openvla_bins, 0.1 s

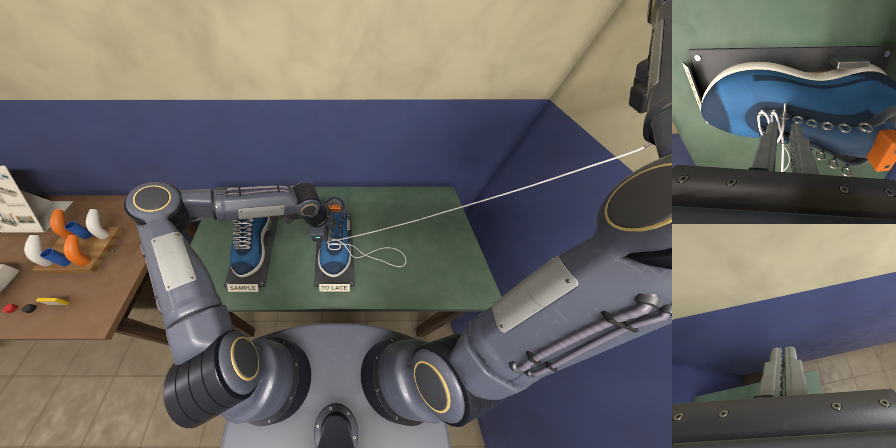R 564 -157 380, 64 52 57, -14 80 -58, 3. L -25 40 778, 24 47 85, 7 -88 47, 13. Base. Head 0 54. Camera 803, 0 -59 -81

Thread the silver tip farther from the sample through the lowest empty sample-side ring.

128 128 128 128 128 128 0 124 130 129 143 127 125 30 128 128 128 128 128
